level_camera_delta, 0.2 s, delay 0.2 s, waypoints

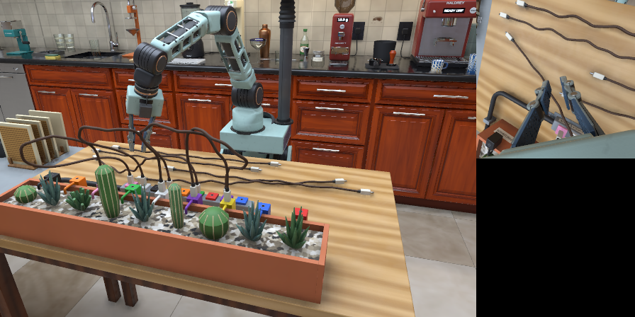R -314 405 991, -30 94 19, 92 22 33, 23. Base. Camera 508, -1 42 91, 100 2 0

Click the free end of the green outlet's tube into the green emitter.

R421506545542478511500 B500500500
